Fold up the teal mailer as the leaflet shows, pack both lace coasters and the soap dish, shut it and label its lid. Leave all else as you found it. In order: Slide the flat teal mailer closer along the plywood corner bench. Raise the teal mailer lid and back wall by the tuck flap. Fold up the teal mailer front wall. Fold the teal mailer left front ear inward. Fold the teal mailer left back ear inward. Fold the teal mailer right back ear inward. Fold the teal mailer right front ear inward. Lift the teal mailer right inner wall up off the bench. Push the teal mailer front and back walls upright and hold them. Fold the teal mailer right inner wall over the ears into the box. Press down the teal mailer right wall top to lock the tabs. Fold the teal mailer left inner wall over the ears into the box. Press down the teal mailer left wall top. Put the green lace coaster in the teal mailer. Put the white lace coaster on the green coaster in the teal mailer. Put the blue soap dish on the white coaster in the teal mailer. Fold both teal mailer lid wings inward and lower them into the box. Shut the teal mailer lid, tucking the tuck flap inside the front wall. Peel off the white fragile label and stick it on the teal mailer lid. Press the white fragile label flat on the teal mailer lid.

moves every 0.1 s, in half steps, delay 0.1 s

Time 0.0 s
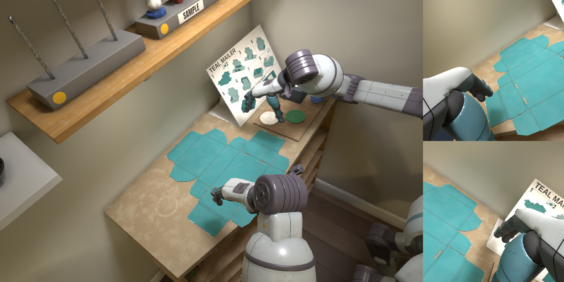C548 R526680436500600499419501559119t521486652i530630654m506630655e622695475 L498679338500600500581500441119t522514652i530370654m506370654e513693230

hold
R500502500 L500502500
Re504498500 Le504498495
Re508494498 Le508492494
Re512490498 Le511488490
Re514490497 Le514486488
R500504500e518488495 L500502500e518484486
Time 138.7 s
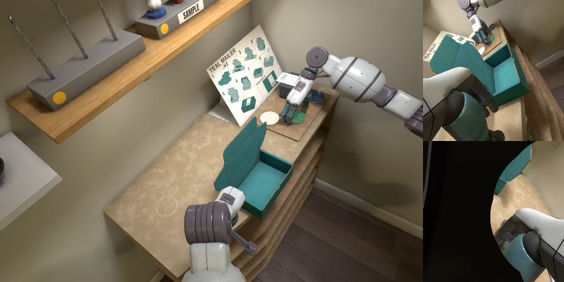C548 R565712461499600500419499441076t522509653i530605654m505605654e663683407 L487683333481598508460500409035t521469653i530414655m506414655e489682209

Rt500508500i500497500m501500500
Rt501517500i500496500
Rt501517500i500494500m500498500
Rt501516499i500491500m500495500
R499488498i500490500m500494500
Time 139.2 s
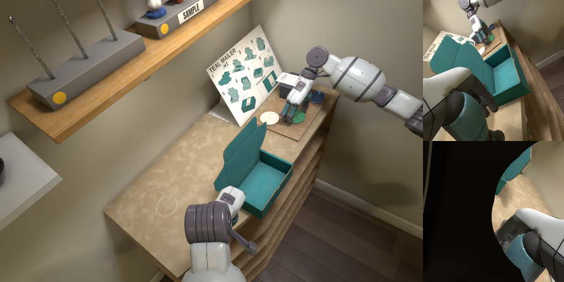C548 R565712461499600500419499441075t522511653i530605654m506606654e663683407 L487683333481598508460500409035t521469653i530414655m506414655e489682209

R499468498
R500440500
R500422500
R500440500
hold
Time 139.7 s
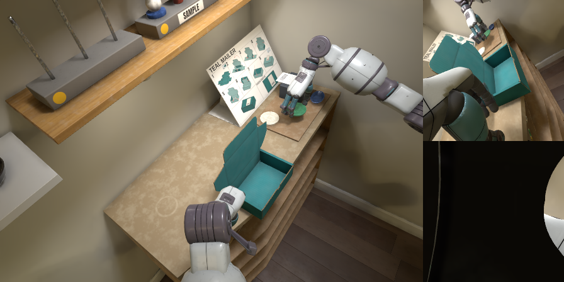C548 R565697461500600500419500441074t522511653i530605655m506606655e662678410 L487683333481598508460500409035t521469653i530414655m506414655e489682209

hold
hold
hold
hold
R500496500
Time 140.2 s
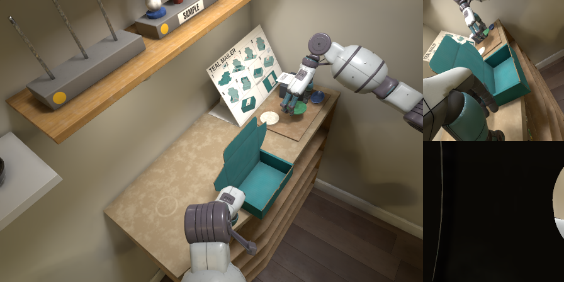C548 R565698461500600500419500441074t522511653i530605655m506606655e662678410 L487683333481598508460500409035t521469653i530414655m506414655e489682209

R500496500
hold
hold
R496458488
R491422473
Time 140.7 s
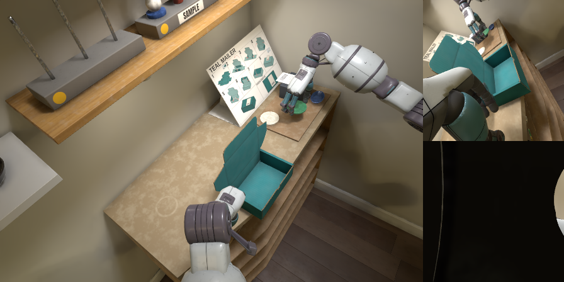C548 R565694460500600500419500441074t522511653i530605655m506606655e661677410 L487683334481598508460500409035t521469653i530414655m506414655e489682209

R478432446500504500500
R468472417500506500500
R462494405500506500500
R461500403500506500500
R460502401498506501500
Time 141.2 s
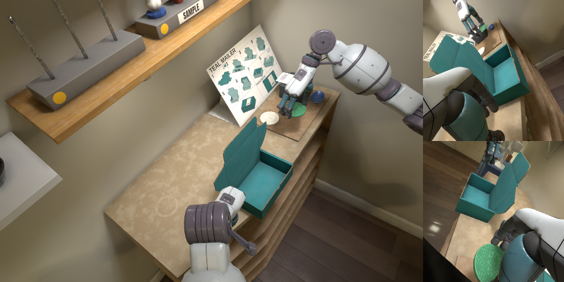C548 R556685439500600501416501445074t522511653i530605655m506606655e661682408 L487683333481598508460500409035t521469653i530414655m506414655e489682209

R461502401498506501500
R461500403498506501500
R459502404498506501500
R454502404498506501500
R450502409498504501500
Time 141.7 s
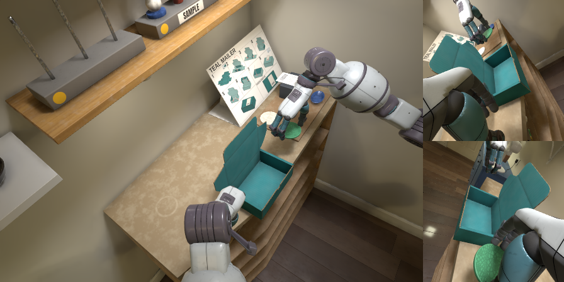C548 R545685412500600501413501450074t522511653i530605655m506606655e657690402 L487683333481598508460500409035t521469653i530414655m506414655e489682209

R445500412498504501500
R440500416498504501500
R437498418499504503500
R435500419501504502500
R437510422500504500500
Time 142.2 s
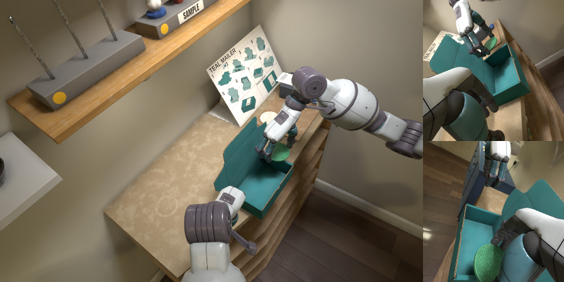C548 R529685389500600500411501454074t522511653i530605655m506606655e643694397 L487683333481598508460500409035t521469653i530414655m506414655e489682209

R440522432498504501500
R455544458
R473564483e498534470
R483576498501500502500
R488576502
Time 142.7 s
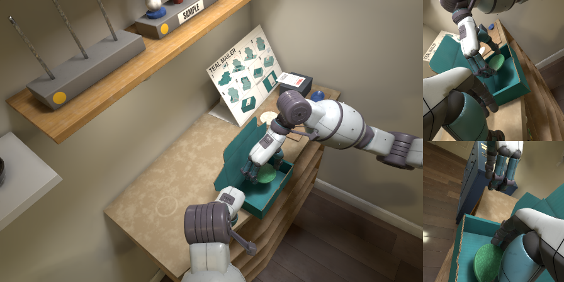C548 R518699378501600500410501456074t522511653i530605655m506606655e637700390 L487683333481598508460500409035t521469653i530414655m506414655e489682209

R491562505
R495546503
R496536502
R499530503
R501516502
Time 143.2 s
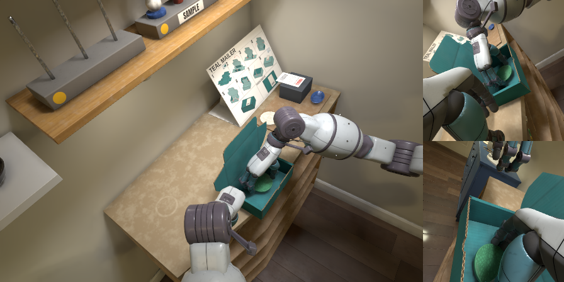C548 R516712379500600500410500456074t522511653i530605655m506606655e640705386 L487683333481598508460500409035t521469653i530414655m506414655e489682209

hold
R500500500
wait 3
Rt501508500i499495500m500497500
Rt500499500i500499500m500499500
Ri500501500m500501500
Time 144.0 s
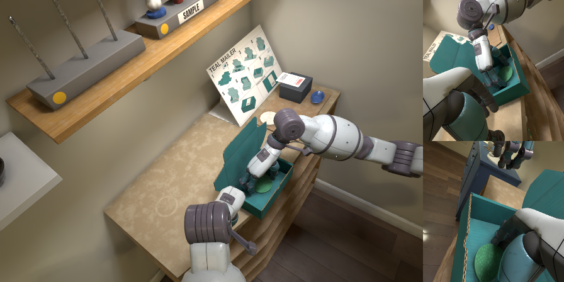C548 R516713379500600500410500456076t522509653i530605655m506606655e640705386 L487683333481598508460500409035t521469653i530414655m506414655e489682209

hold
Rt500501500i500501500m500502500
Rt500499500i500502500m500502500
Rt500495500i500505500m500505500
Rt500491500i500509500m500508500
Rm500508500
Rm500506500
Rm500504500
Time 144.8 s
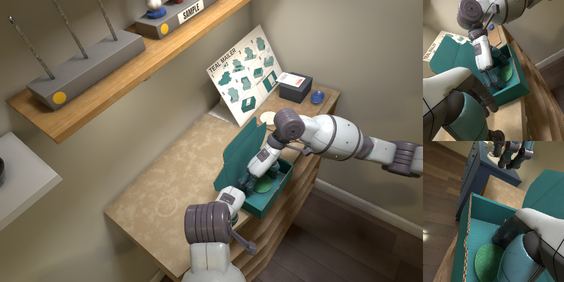C548 R516713379500600500410500456094t522501653i530615655m506615655e640705386 L487683333481598508460500409035t521469653i530414655m506414655e489682209

Rm500501500
R504482498m500501500
R507446496
R512420496m500499500
R513414495
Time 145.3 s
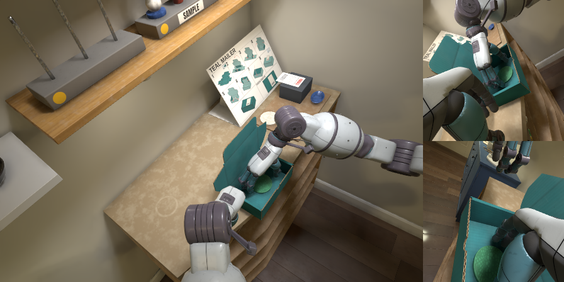C548 R517705379500600500410500456097t522500653i530616655m506618655e638702389 L487683334481598508460500409035t521469653i530414655m506414655e489682209

R523424509
R540434529500502500500
R557456549
R567476564497504499500
R574490572
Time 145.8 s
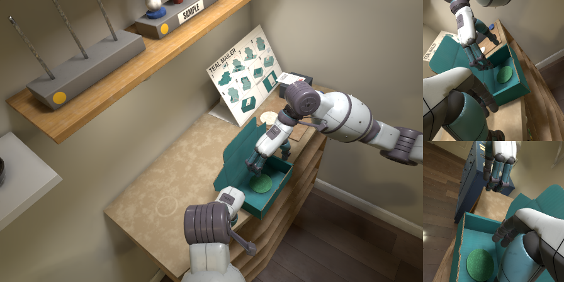C548 R528688386499600501410500457096t522500653i530616655m506617655e645696396 L487683333481598508460500409035t521469653i530414655m506414655e489682208

R573494575499504498500e566492518
R572494573e562492515
R570494574502504499500
R560494579502504499500
R543496590499504498500 L500500500
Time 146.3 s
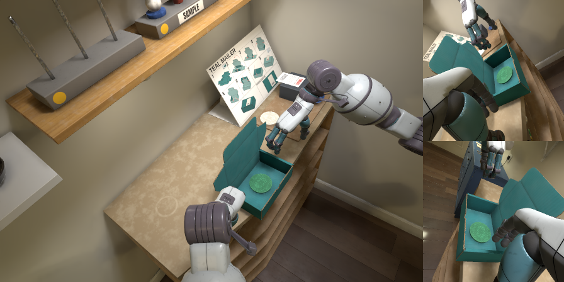C548 R547686407499600500408499460096t522500653i530616655m506617655e663693401 L487683333481598508460500409035t521469653i530414655m506414655e489682209

R515500598499506498500
R489502600501508497500
R472504598502506499500
R465502597502506499500
R463504598503508501500
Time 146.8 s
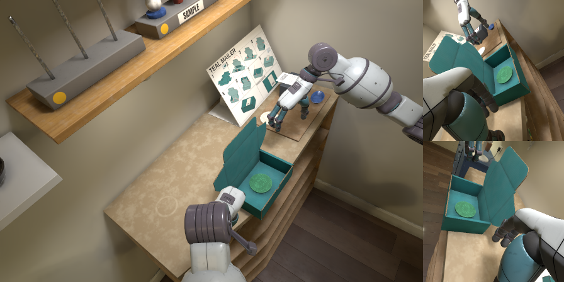C548 R548686433500600499406500465096t522500653i530616655m506617655e658685406 L487683333481598508460500409035t521469653i530414655m506414655e489682209

R463502598503508501500
R463504598503506501500
R463502598503506501500
R472502576503506501500
R485500535
